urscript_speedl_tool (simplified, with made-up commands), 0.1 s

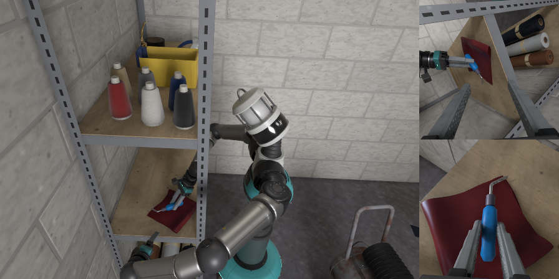R -138 1040 829, -47 86 -22, -46 -2 89, 26. L -184 950 569, 10 59 80, -30 79 -54, 64. Camera 1079, 2 61 80, 100 -4 0

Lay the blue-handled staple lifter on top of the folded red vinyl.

right: speedl(in_tool([-0.009, -0.002, 0.015, 0.00, 0.00, 0.00]), a=5)
right: rq_move(255)
left: speedl(in_tool([0.000, 0.000, 0.000, 0.00, 0.00, 0.00]), a=5)
left: rq_move(50)
